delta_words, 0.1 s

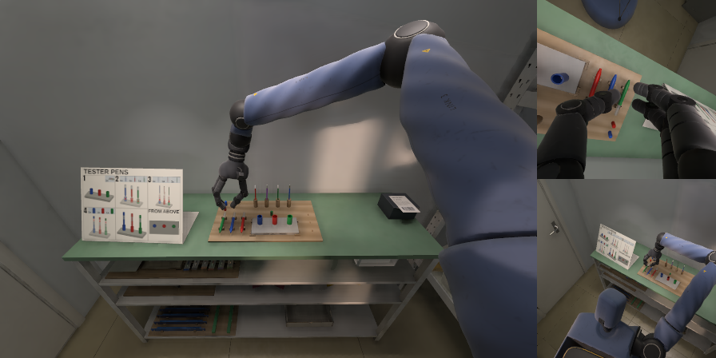R -159 482 590, -23 94 -25, -90 -30 -32, 20, tips 0 -22 176, 15 20 178, -15 20 178. Head -13 32. Camera 1499, 0 53 85, 100 0 0

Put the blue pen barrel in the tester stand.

R right 4 down 21 away 13 tipaway 1 cw 6 tipright 4 open 1t500499500i500500500m500500500
